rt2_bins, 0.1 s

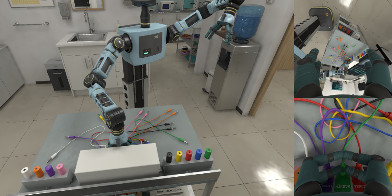R 490 -482 47, 4 -2 -100, 49 87 0, 0, tips 19 -5 108, 19 6 109, -19 10 107, -19 -11 107. L 450 228 466, -1 -41 -91, 100 -3 0, 112, tips 19 66 131, 19 -66 131, -19 -66 131, -19 66 131. Base. Camera 991 -684 734, -66 49 -57, 60 80 -1

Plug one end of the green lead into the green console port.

0 128 128 128 128 128 128 200 128 125 129 128 132 129 128 131 129 128 125 129 129 128 128 128 128 128 0 128 128 128 128 128 128 128 128 128 128 128 128 128 128 128
